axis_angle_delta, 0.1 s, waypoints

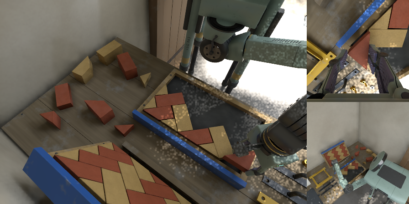R 631 190 943, 0 -1 -100, -83 -55 0, 50. Base. Camera 860 20 1454, -48 -23 -84, -42 91 -1

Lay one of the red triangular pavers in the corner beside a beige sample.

position: 0.1 -0.1 -0.6; rotation: 0.41 0.10 0.90 0.4; gripper: 4.1
base: 0.1 -0.1 0.0
